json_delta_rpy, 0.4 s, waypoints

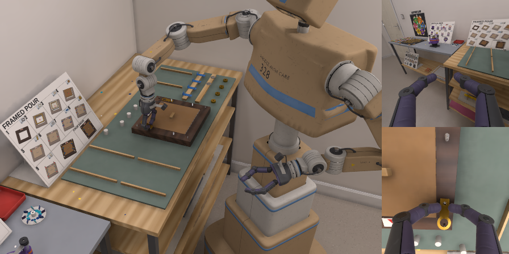R 423 -410 855, 0 -1 -100, 77 64 0, 12, tips 0 -16 131, 0 13 131. L 331 179 969, 91 -33 -27, -34 -94 0, 34, tips 0 25 146, 0 -25 146. Base. Camera 968 905 1937, -40 -69 -61, -87 50 1

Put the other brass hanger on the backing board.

{"right": {"position": {"x": 0.0, "y": -0.5, "z": -4.8}, "grip": 0.00, "thumb": {"thumb_x": 0.0, "thumb_y": 8.0, "thumb_z": -4.5}, "index": {"index_x": 0.0, "index_y": -13.0, "index_z": -7.5}}, "left": {"position": {"x": 0.0, "y": 0.1, "z": 0.0}}, "base": {"forward": 0.1, "left": 0.0, "turn_left": 0.0}}
